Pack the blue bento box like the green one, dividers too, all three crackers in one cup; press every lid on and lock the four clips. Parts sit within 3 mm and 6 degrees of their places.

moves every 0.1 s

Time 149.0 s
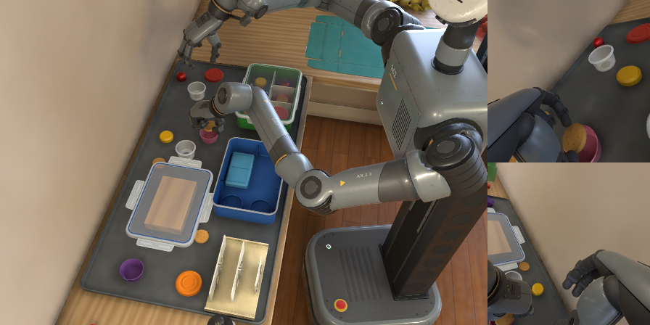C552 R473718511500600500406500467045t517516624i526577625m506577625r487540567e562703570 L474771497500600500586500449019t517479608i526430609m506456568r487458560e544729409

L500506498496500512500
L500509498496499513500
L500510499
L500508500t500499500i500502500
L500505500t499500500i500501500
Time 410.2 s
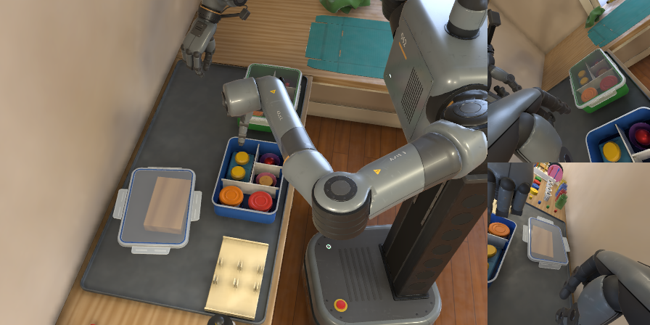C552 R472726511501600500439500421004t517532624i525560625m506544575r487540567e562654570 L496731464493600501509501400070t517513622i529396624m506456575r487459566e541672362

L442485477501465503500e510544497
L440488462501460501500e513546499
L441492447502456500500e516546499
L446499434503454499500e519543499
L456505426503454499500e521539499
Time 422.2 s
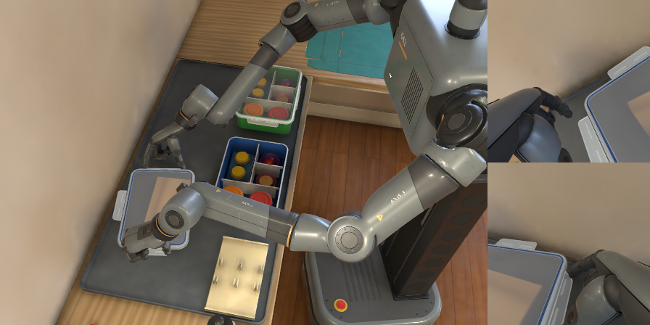C552 R445778465499582443401506511064t516491623i528598625m506544575r487540567e540703535 L442766390499600500600501507056t517503624i528405625m506456575r487460567e555714372

Rt501511503i500491502m500500497r500500497
Rt500512503i499488502
Rm500500497r500500497
Rm500500497r500500497
Rt501511502m500500497r500500497
Rm500500497r500500497
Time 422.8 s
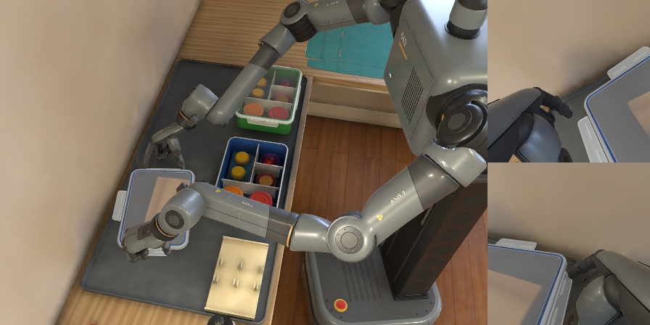C552 R445778465499582443401506511061t516493624i528597625m506544570r487541562e540703535 L442766390499600500600501507056t517503624i528405625m506456575r487460567e555714372

hold
R500499500502500500500i499488501m500500497r500501497
R500498500505500500500
R500498500508500500500m500500497r500501498
R500498500509500500500e495493498
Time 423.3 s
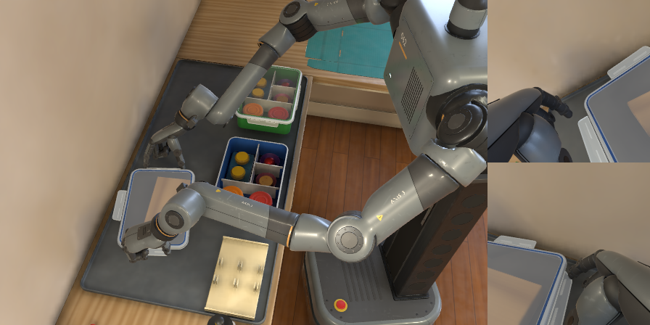C552 R444778465499586448401506511060t516493624i528596625m506544566r487542558e539702535 L442766390499600500600501507056t517503624i528405625m506456575r487460567e555714372

R500497500510500500500i499490502m500501498r500501499
R500496500511500500500
R501497500512500500500
R500496499513500500500
R500496499513500500500
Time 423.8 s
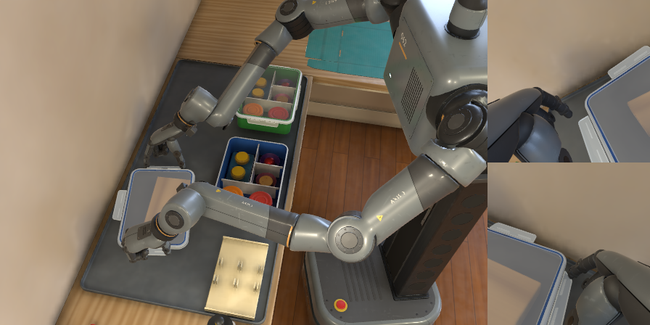C552 R445776466499595467401503512061t516494624i528597626m506545564r486543557e536699532 L442766390499600500600501507056t517503624i528405625m506456575r487460567e555714372

R500496498512500500500
R501497498512500500500
R500496499512500500500
R500497499511500499500
R500497498510500499500e493493488
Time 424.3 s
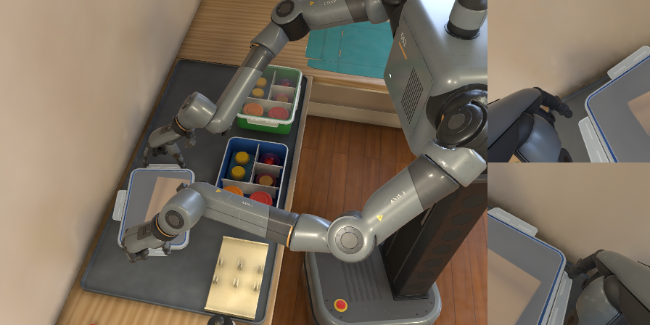C552 R445775466499599487401501513061t516494624i528597626m506545564r486543557e533696527 L442766390499600500600501507056t517503624i528405625m506456575r487460567e555714372

R500498499509500500500
R500498499508500500500
R500499500505500500500t502510502i499488501
R500499500
hold
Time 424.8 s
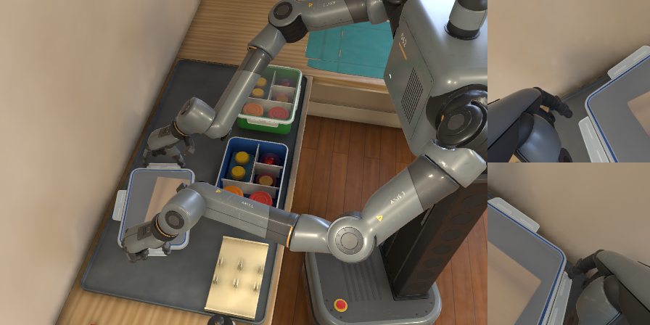C552 R444774466500600500401500513061t516493623i528596626m506545564r486543557e531694523 L442766390499600500600501507056t517503624i528405625m506456575r487460567e555714372

hold
L501503499t500503500i500497500
L501506498t500504500i500496500
L501507498500499499500t500505500i500495500
L501506498
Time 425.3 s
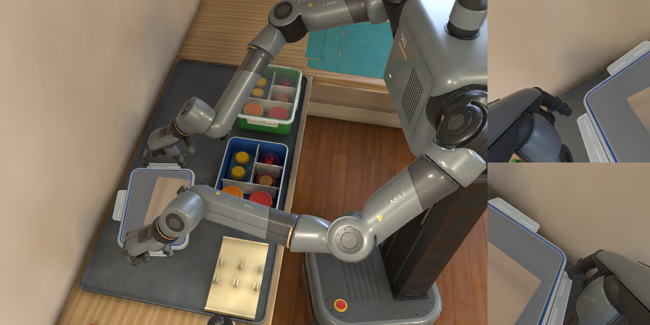C552 R444774466500600500401500513061t516493623i528595625m506545564r486543557e531694523 L443768390500600500600500508064t516508623i528399625m506456575r487460567e555714372

L501505498t500504499i500496499
L501506498
L501507498t500504499i500496499
L501508499
L501510500
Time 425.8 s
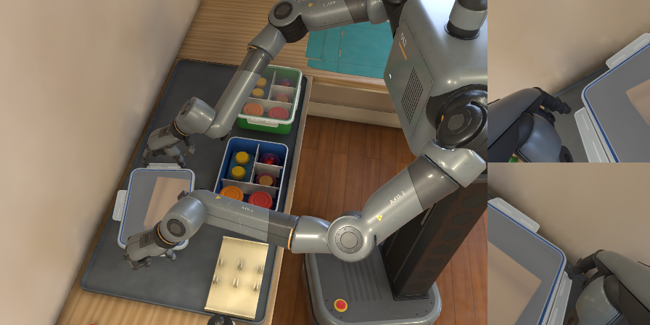C552 R444774466500600500401500513061t516493623i528595625m506545564r486543557e531694523 L443772389500600500600500508070t516513622i529396624m506456575r487460567e555715373

L500511501
L500508501
hold
hold
hold
L500500504
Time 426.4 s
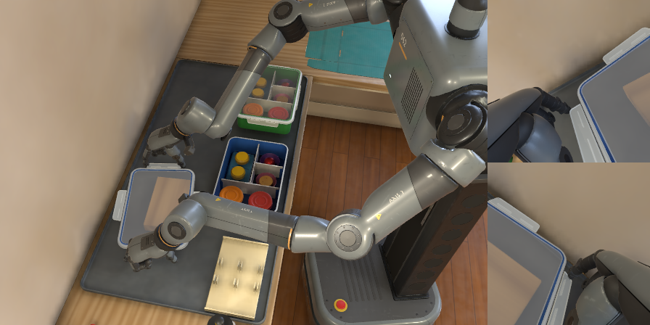C552 R444774466500600500401500513061t516493623i528595625m506545564r486543557e531694523 L443775389500600500600500508070t516513622i529396624m506456575r487460567e555715374

L500500508
L500499510
L500499509
L500499506
L500500502
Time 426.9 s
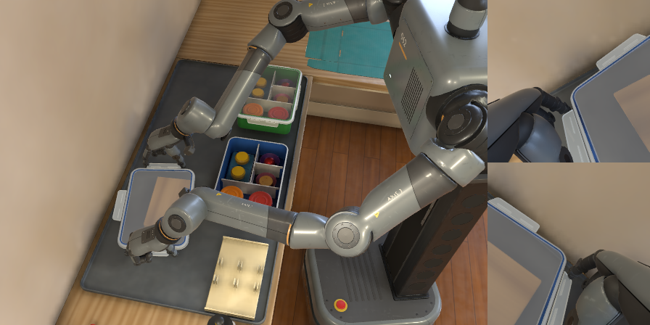C552 R444774466500600500401500513061t516493623i528595625m506545564r486543557e531694523 L443775393500600500600500508070t516513622i529396624m506456575r487460567e555716376

hold
Lt501497501i500503501
Lt500495502i499505501
Lt500496501
Lt500496501i500501500
Lt500495501i500501500m500500499
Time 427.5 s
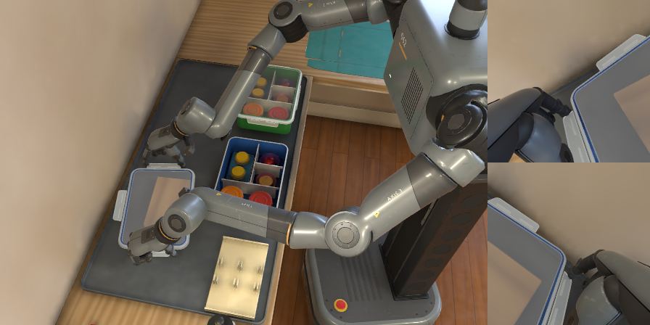C552 R444774466500600500401500513061t516493623i528595625m506545564r486543557e531694523 L443775393500600500600500508066t516511622i528402626m506456575r487460567e555716376

Lt501489503i500505501m500500497r500500497
Lt501485504i500510502
Lm500500497r500500497
Lt501486503i500509501m500500497r500500497
Lt500494501i500504500m500500497r500500497
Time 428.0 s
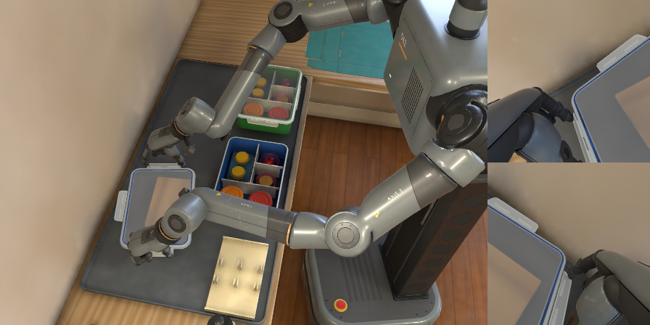C552 R444774466500600500401500513061t515493623i528595625m506545564r486543557e531694523 L443775393500600500600500508046t517497626i527413628m506456571r487460563e555716376

Lt500497500i500502499m500500497r500500497
Rt504512503i499490502 Lm500500497r500500497
Lm500500497
Lt500499500i501499499m500500497r500499498
Li501499499m500500497r500499498
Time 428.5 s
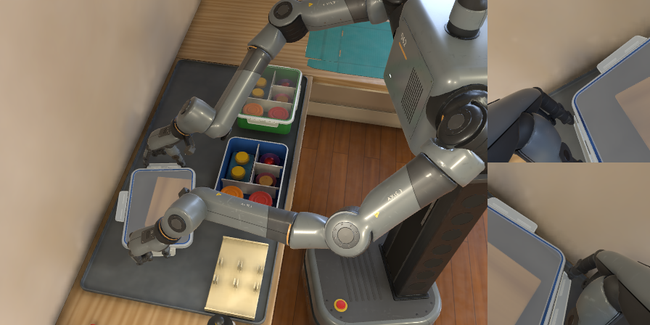C552 R445774466500600500401500512061t515493623i528596626m506545564r486543557e531694523 L443775393500600500600500508041t517494626i527417629m506456566r487459559e555716376

Li501499499
Li501498499m500499498r500499499
Li501498498r500499499
Lr500499499
Rt505511503
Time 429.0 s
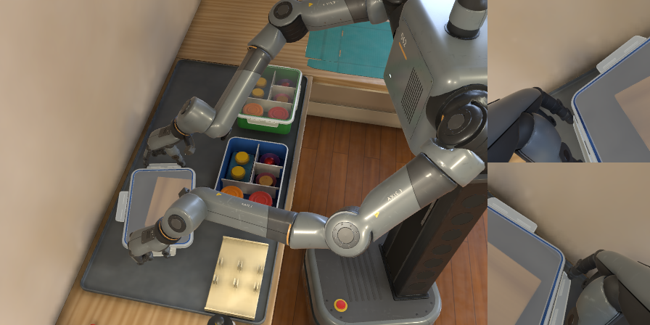C552 R445774466500600500401500512061t515493623i528596626m506545564r486543557e531694523 L443775393500600500600500508041t517493626i527416627m506455563r486457556e555716376

L500499499t500501500i501498500m500500501r500500501
L500498498t500508499i501491500m500501504r500501504
L501498494507499500500t500516497i502484498m500502508r500500507
L504497489519498500500t500518496i502483497m500502509r500502508
L505496488527498500500m500500507r500502507
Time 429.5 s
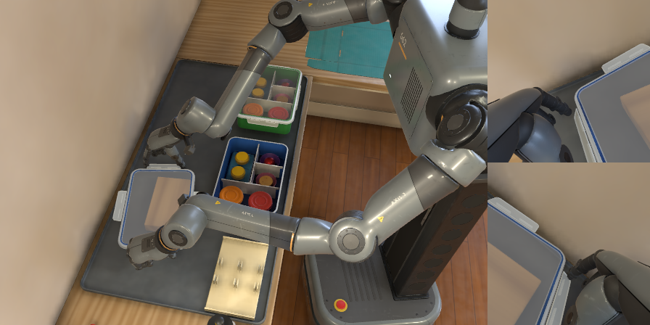C552 R444774466500600500401500512061t518493624i528596626m506545564r486543557e531694523 L444774391500598518599498510065t517509623i529398625m506457572r487459564e556716373

R501499499500501500500 L505497492526498500500m500499504
L505501498523498500500e507500490
L506503502521498500500
L505503503517498500500
Rt500511502 L503502502509499500500
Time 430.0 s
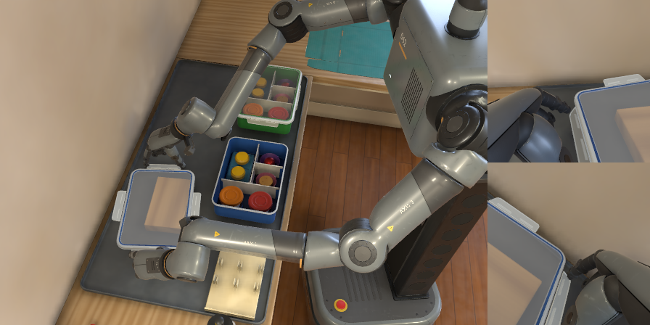C552 R445774466500600500401500513061t518493624i528596626m506545564r486543557e531694523 L447774391499585553599494512071t517513622i529395624m506456575r487460567e560717368

hold
L500500500
hold
L499500500
R500500500 L497500500499501500500
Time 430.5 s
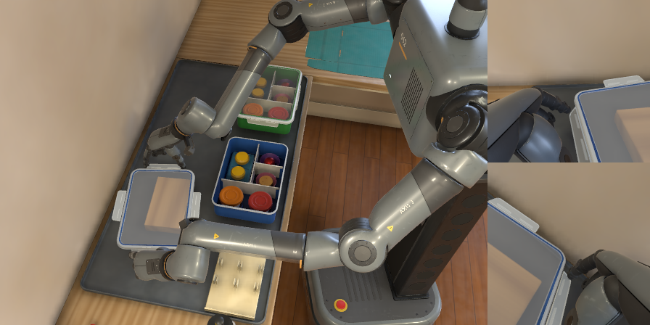C552 R445774466500600500401500513061t517493624i528596626m506545564r486543557e531694523 L446774391499585553599494512071t517513622i529395624m506456575r487460567e560717369

L495500500499502500500
L494500500500503500500
L494501500500503500500
L494501500
L495501500500502500500
